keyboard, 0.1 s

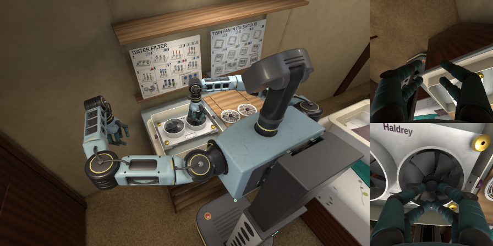R 35 727 735, 6 99 -9, 86 -1 52, 18, tips 19 -17 131, 19 18 131, -19 6 128, -19 -7 127. L -345 650 536, 17 99 -1, 8 0 100, 32, tips 19 24 131, 19 -24 131, -19 -24 131, -19 24 131. Base. Camera 828, -4 72 70, 100 6 0

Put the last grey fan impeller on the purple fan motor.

R> f2 x15
